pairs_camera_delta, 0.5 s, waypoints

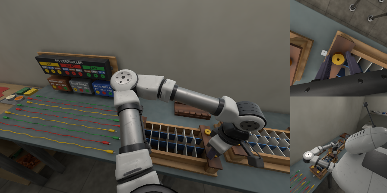R 277 228 442, 0 78 63, -89 29 -36, 37. Base. Camera 1409, 0 -78 -63

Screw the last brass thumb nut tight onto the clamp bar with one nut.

position x=+0 y=+0 z=+0 grip=-37 | base forward=+0 left=+0 turn_left=+0.0
